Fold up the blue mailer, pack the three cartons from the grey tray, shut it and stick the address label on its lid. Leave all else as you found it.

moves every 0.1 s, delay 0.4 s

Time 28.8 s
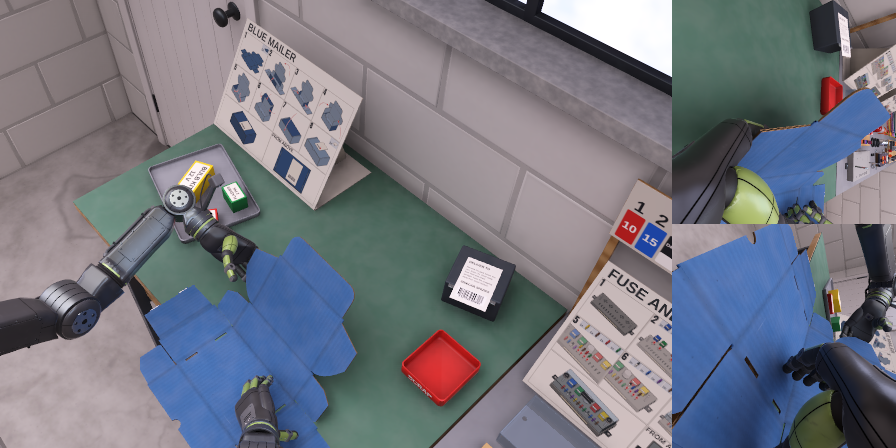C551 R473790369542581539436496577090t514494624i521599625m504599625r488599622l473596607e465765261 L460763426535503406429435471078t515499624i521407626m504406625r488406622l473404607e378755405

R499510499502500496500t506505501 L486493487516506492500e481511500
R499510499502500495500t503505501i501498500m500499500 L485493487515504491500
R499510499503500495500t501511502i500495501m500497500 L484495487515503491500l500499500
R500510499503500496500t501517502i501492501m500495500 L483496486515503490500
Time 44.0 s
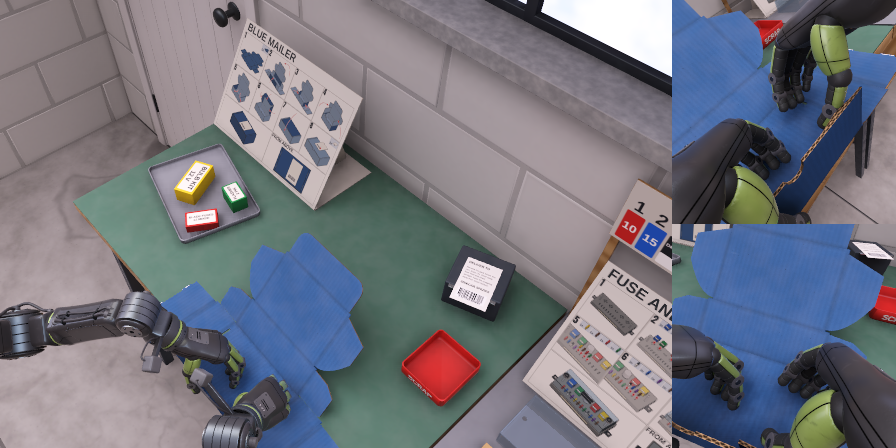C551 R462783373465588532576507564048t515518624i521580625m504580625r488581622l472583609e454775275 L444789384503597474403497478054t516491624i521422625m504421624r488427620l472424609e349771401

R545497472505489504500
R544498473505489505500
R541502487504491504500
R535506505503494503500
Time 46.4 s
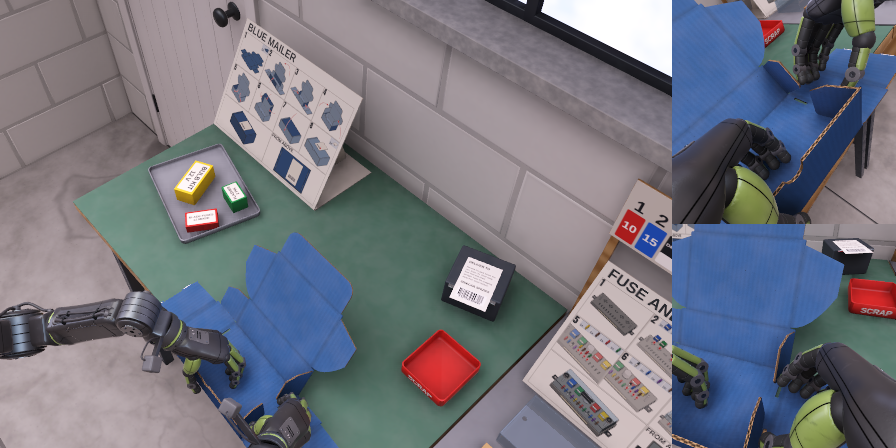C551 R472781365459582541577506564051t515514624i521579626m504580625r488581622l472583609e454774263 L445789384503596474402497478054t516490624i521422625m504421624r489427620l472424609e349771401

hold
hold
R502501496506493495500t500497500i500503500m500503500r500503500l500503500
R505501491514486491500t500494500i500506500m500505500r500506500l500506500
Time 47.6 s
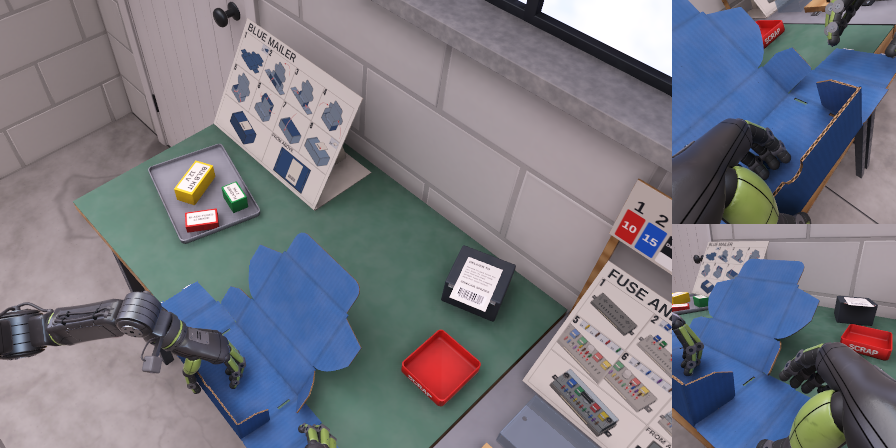C551 R484780347460575553550470581067t515506625i521588626m504588625r488589622l472590609e452767241 L445789384503597474403497478054t515490624i521422625m504421624r488427620l472424609e349771401

R503503489514486490500
R507509494511489492500t500495500i500506500m500505500r500506500l500505498
R512517502507493496500
R514523511t500495499i500505499m500505500r500505500l500504498
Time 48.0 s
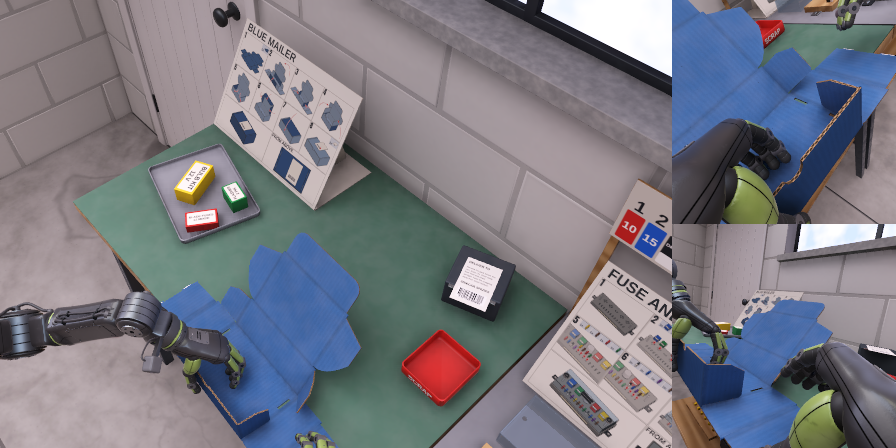C551 R485779340457566561524443578079t515500625i521593626m504594625r487594622l473594608e448771243 L445789384503597474403497478054t515490624i521422625m504421624r488427620l472424609e349771401

R507520519
R498512523t500497499i500503499m500504500r500503500l499504498
R492502523t500498500
R489494522
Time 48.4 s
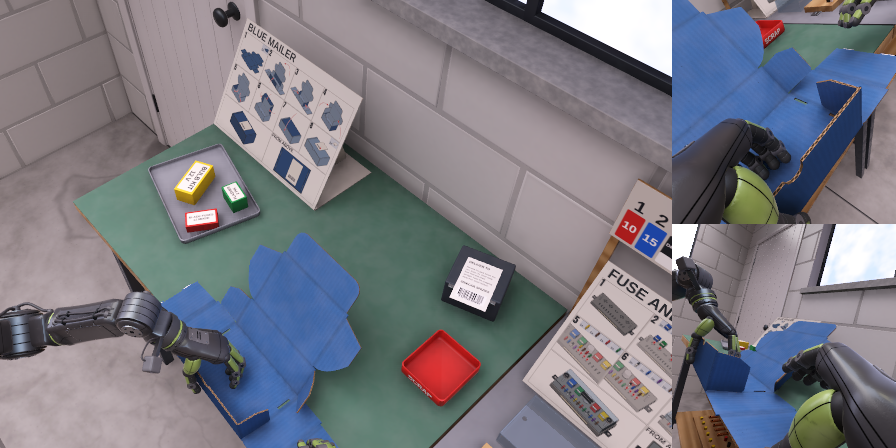C551 R489784339454561565508430571091t515494624i521600626m504599625r487601622l473599605e450773251 L445789384503597474403497478054t515490624i521422625m504421624r488427620l472424609e349771401

R491481516
R495472509499501501500
R500474507496505506500
R503481509493509512500
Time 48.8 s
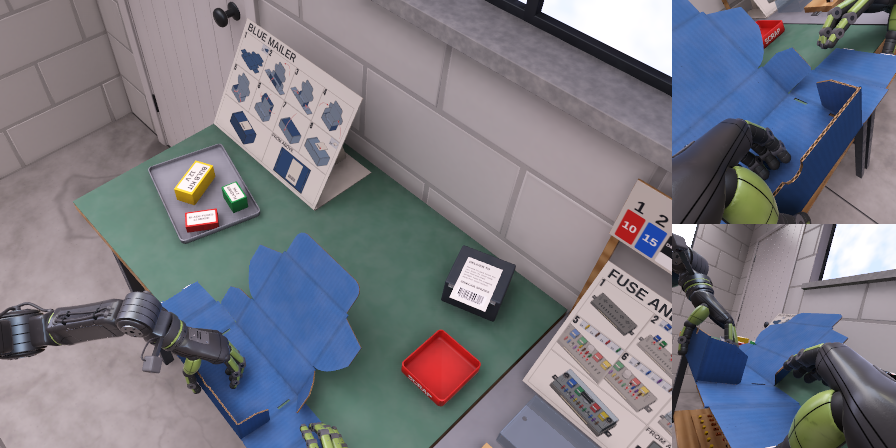C551 R488788348454561564507430571096t514490623i521603625m504603625r487604622l472603603e452775259 L445789384503597474403497478054t515490624i521422625m504421624r488427620l472424609e349771401

R506488509490511516500t501502500
R507492509489512518500t501502501
R506494509489513519500e507492489
R506495509489514519500
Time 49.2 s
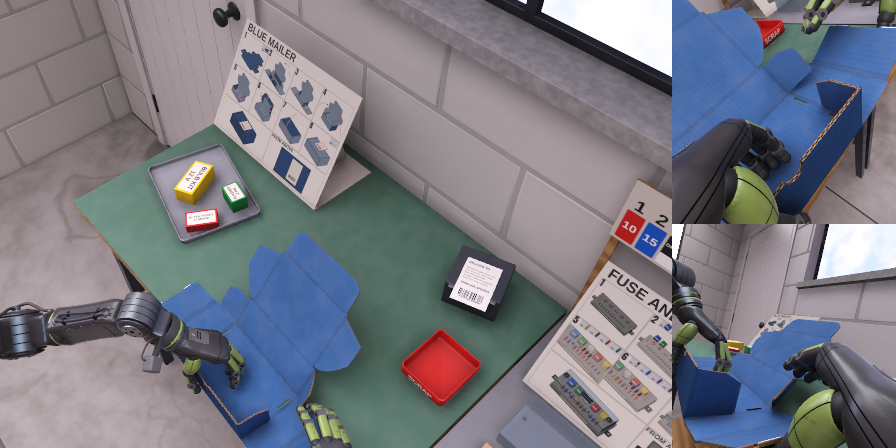C551 R487779352453561564515434574096t515489623i521604625m504604625r487604622l472603603e452774258 L445789384503597474403497478054t515490624i521422625m504421624r488427620l472424609e349771401

R506497509490512517500
R506499510491510514500
R506501511492509513500t501501500
R506501511492509513500
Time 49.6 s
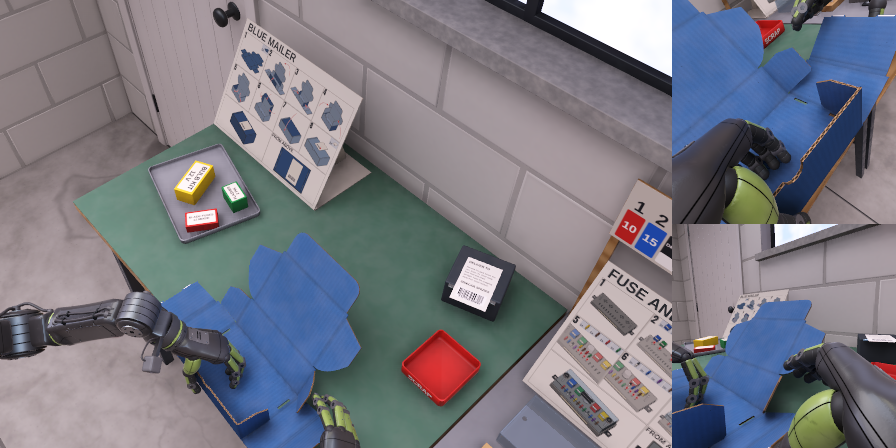C551 R490775356449558563544455578096t515490624i521604625m504604625r487604622l472603603e455772255 L445789384503597474403497478054t516490624i521422625m504421624r488427620l472424609e349771401

R506501510492509513500
R506500510492509512500
R506500511492509512500
R505501511492508513500t502502500
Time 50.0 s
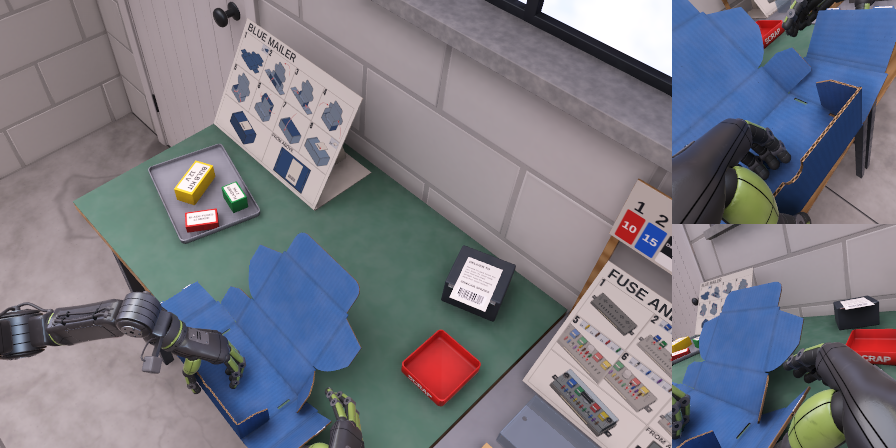C551 R492775360446555563563476574096t514490623i521604625m504604625r487604622l472603603e458769253 L445789384503597474403497478054t516490624i521422625m504421624r488427620l472424609e349771401

R504502512493506514500t503503500
R502501513495504514500
R499501515497501514500t503504501
R497501517499498515500
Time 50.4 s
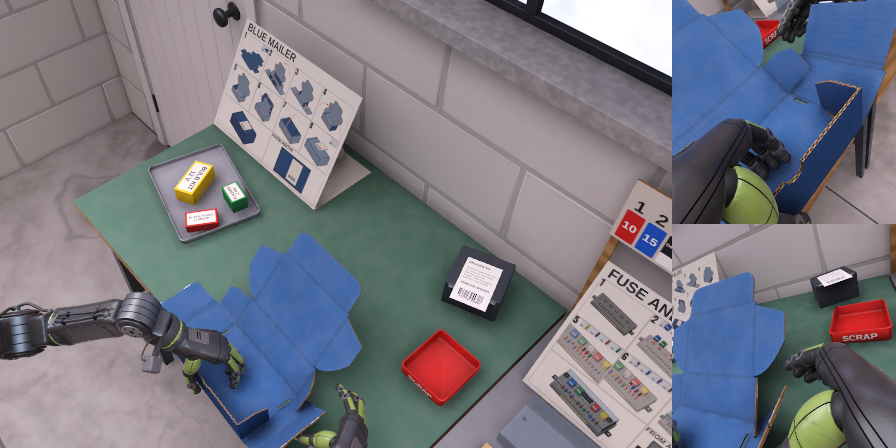C551 R495776364444553564574497567096t514489623i521604625m504604625r487604622l472603603e462766255 L445789384503597474403497478054t516491624i521422625m504421624r488427620l472424609e349771401

R496501517501495515500
R494501516502493514500
R493500516503491512500
R492499516505489510500
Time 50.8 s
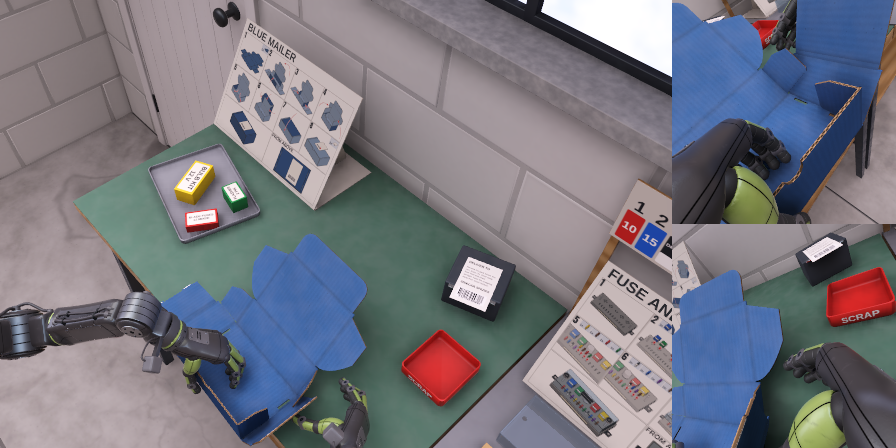C551 R495776370436544563575518564096t515492623i521604625m504604625r487604622l472603603e465765261 L445789384503597474403497478054t516490624i521422625m504421624r488427620l472424609e349771401

R490499516506488509500
R488498513506488508500
R482495503506492502500
R478494493505497495500i502499501
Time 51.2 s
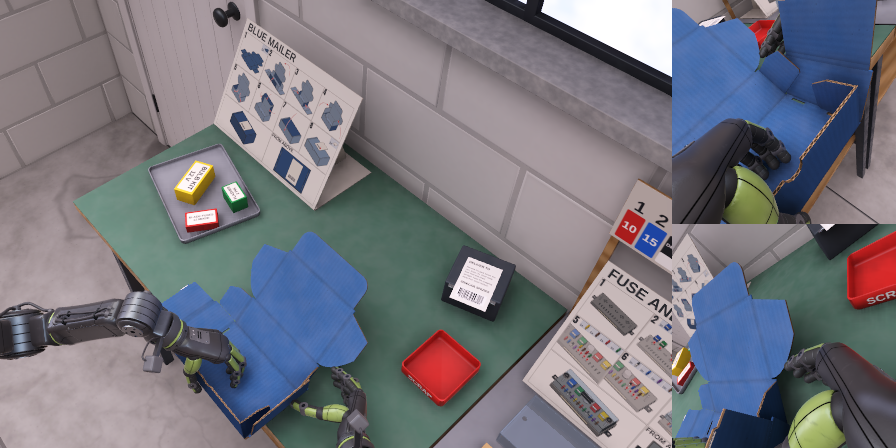C551 R493777376422528556562529573095t516494624i520604624m504604625r487604622l472603603e467765272 L445789384503597474403497478054t516490624i521422625m504421624r488427620l472424609e349771401

R475496487501499494500i503498501
R476497488497500496500
R480501491493502500500i500499501
R484503494491503504500t499500500
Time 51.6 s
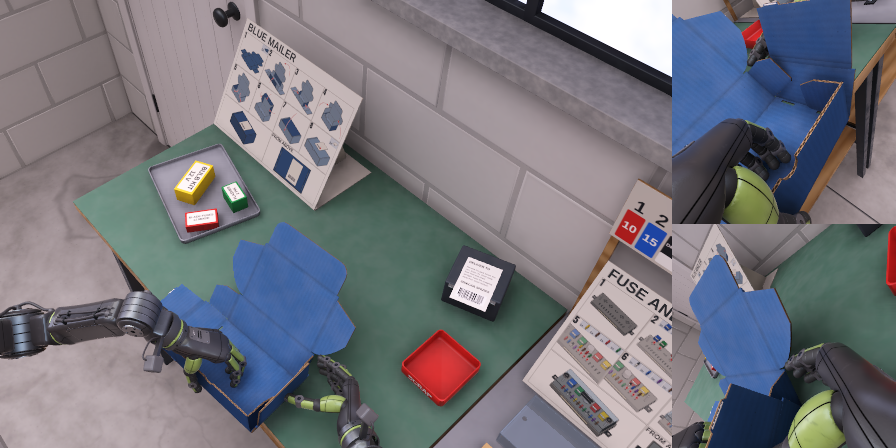C551 R488775379413517547550527582095t517494624i520605624m504604625r487604622l472603603e467765281 L445789384503597474403497477053t516490624i521422625m504421624r488429620l472424609e349771401

R489504496493501504500i498497501
Ri498496501m499495501
Rm499494501
Ri498496501m498493501r500499500 L497509499
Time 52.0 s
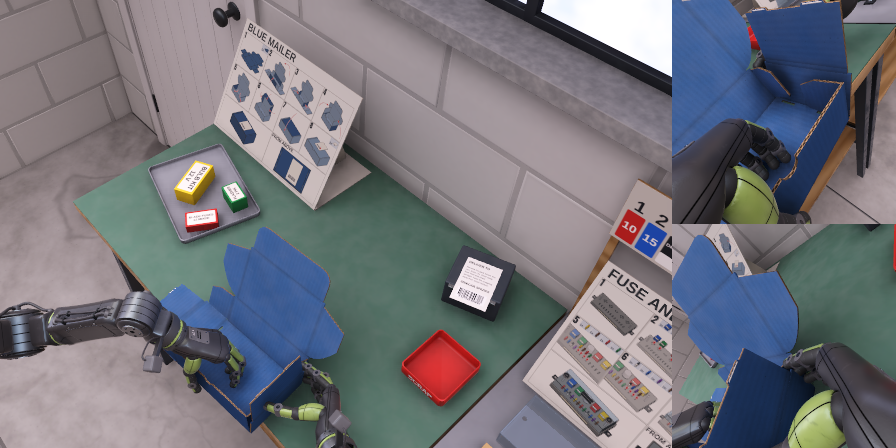C551 R480774374415523547552528581096t517495624i523606624m504606625r487604622l472603603e464768272 L445789384503597474403497477054t516490624i521422625m504421624r488428620l472424609e349771401

Rm498493501
Rt500497500i498497501m498493501
R497503500495499498500t500496500i498498501m498493501
R502503502489501494500m498492502r500501499
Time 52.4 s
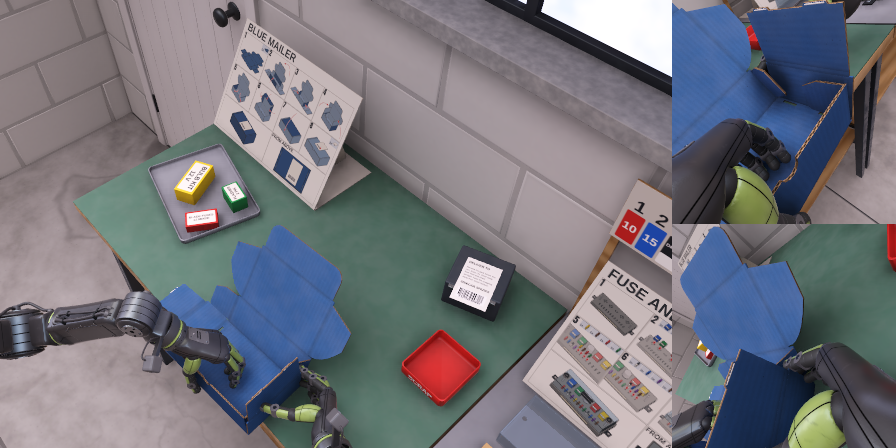C551 R479775374415523548553533578096t516494624i522604625m505607625r487604622l472603603e464768270 L444789384503597474403497478054t516491624i521422625m504422624r488429620l472424609e349771401

R508502503487502491500i498499500m497492501
R513501504488502490500r500501500
R517499506495502491500t500501500i500502499m500499500
R521499508504502494500t500506502i501501500m501503500
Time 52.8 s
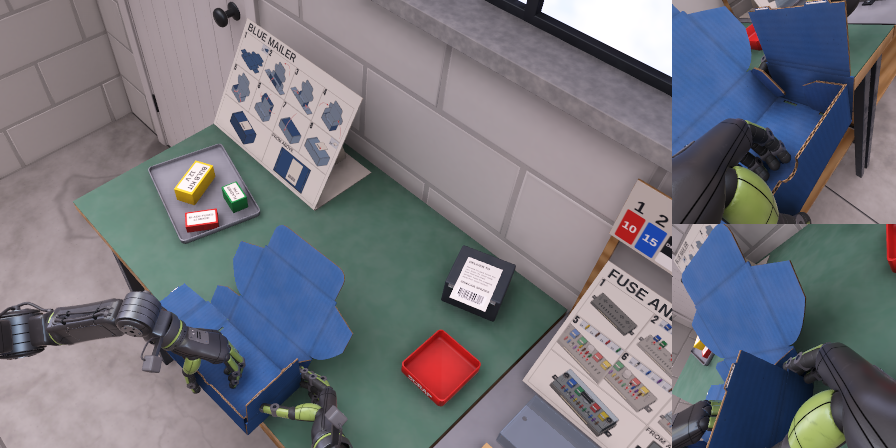C551 R479775374416527547554535576096t515491624i521602625m505605625r487604622l472603603e465767270 L444789384503597474403497478054t516491624i521422625m504422624r488429620l472424609e349771401

R521499510510501498500t500501500i502505498m502505499
R517499511513499501500
R510499512512495504500t501499500
R502499513509491507500t501499500m500501500
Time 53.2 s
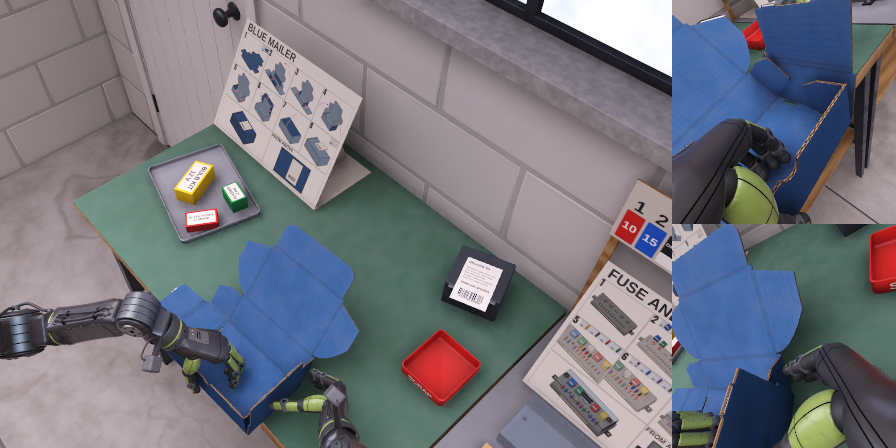C551 R486776376422543546561535571094t515489623i519598626m503599626r487605622l472603603e470762272 L444789384503597474403497478054t516491624i521422625m504422624r488429620l472424609e349771401

R494497514507488508500t502500500i501507498 L497509498
R486497512506488508500t502500500i502507498
R480496503504491505500i503507498
R476496492502495500500i501502499
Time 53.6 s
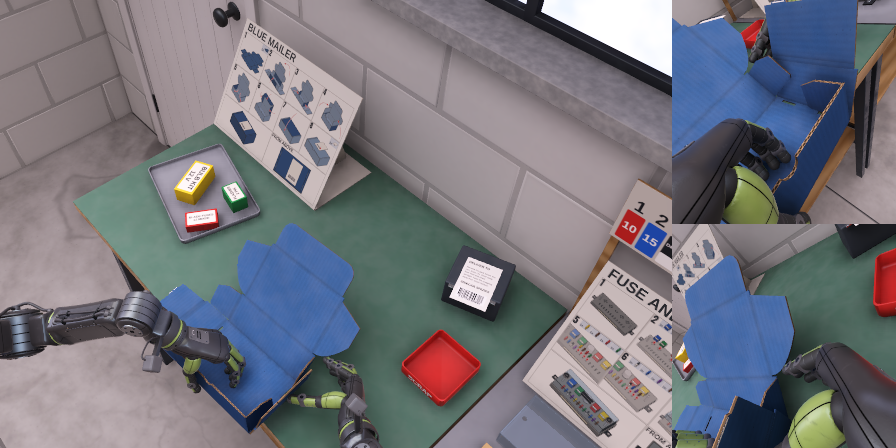C551 R492776380418531549556525579096t514490624i519598626m504603625r487605622l472603603e469763279 L445789384503597474403497478054t516490624i521422625m504421624r488428620l472424609e349771401

R475499485497499499500i500499500
R474504486489501502500
R480503492488502504500m499497501
R490502497m500499501r500499500
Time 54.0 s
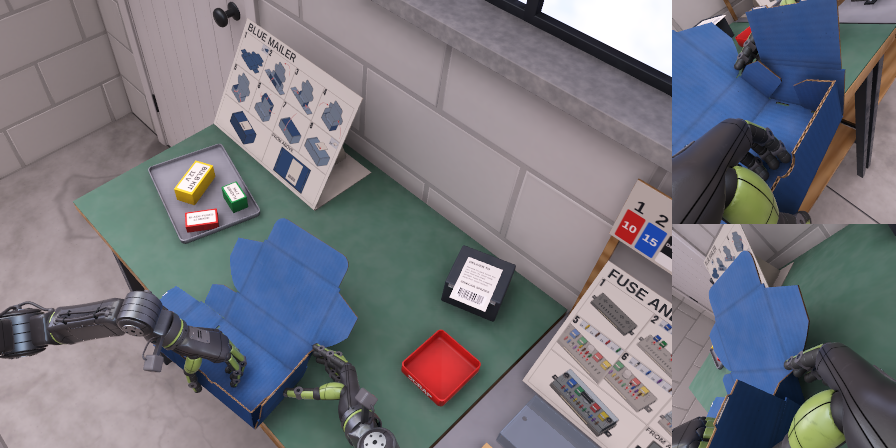C551 R487775383410520539543523587096t515490624i521605624m504606624r487605622l472603603e469762288 L445789385503597474403497477053t516490624i521422625m504421624r488429620l472424609e349771401

Ri500498501r499495501
Rt500500499r499493502
Rr498493502
R497501499499499500500r498492502
